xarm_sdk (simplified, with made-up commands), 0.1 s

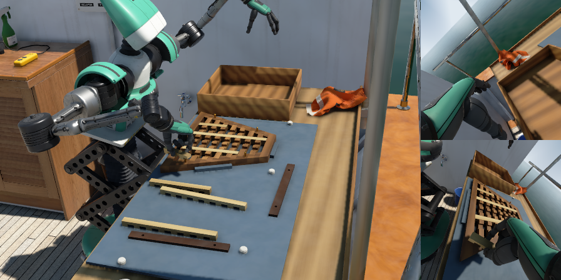R 367 -299 937, -7 4 -100, 40 91 0, 0, tips 15 33 125, 22 62 125, 6 34 76, -12 62 122, -19 33 63. L 462 473 1101, 0 0 -100, -100 0 0, 96, tips 15 12 123, 21 -106 124, 4 -106 125, -12 -107 122, -28 -104 102. Base. Camera 923 -1483 1677, -31 82 -48, 95 32 -6
right.set_servo_cartesian([366.6, -299.0, 937.3, 179.9, -4.7, 156.2])
right.set_gripper_position(3)
right.move_thumb(14.9, 32.8, 124.6)
right.move_index(21.8, 61.6, 125.3)
right.move_middle(5.6, 34.5, 75.9)
right.move_ring(-12.4, 62.5, 122.1)
right.move_little(-18.7, 33.5, 62.5)
left.set_servo_cartesian([461.6, 472.9, 1101.3, 179.9, -0.1, -89.9])
left.set_gripper_position(850)
left.move_thumb(15.1, 12.0, 123.1)
left.move_index(21.1, -105.7, 124.2)
left.move_middle(4.0, -106.2, 125.3)
left.move_ring(-12.5, -106.9, 121.5)
left.move_little(-28.1, -104.4, 102.2)
base.move(0.0, 0.0, 0.0)

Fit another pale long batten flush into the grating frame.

right.set_servo_cartesian([375.7, -272.1, 937.0, 180.1, -4.0, 165.2])
right.set_gripper_position(0)
right.move_thumb(15.7, 40.4, 122.7)
right.move_index(21.4, 55.6, 123.7)
right.move_middle(5.6, 34.1, 76.5)
right.move_ring(-12.3, 61.4, 121.7)
right.move_little(-18.5, 33.2, 62.9)
left.set_servo_cartesian([461.8, 473.0, 1101.1, 179.9, -0.1, -89.9])
